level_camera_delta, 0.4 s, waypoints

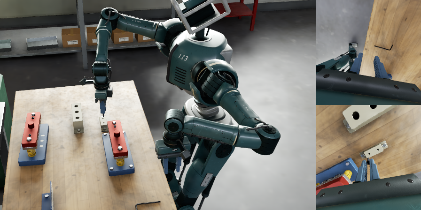R -221 1056 1518, 0 100 0, 2 0 100, 9. L 70 986 1065, 0 100 1, -98 0 -22, 32. Base. Camera 1154, 1 56 83, 100 -2 0

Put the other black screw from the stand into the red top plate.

R511448466501472500491 L500500500
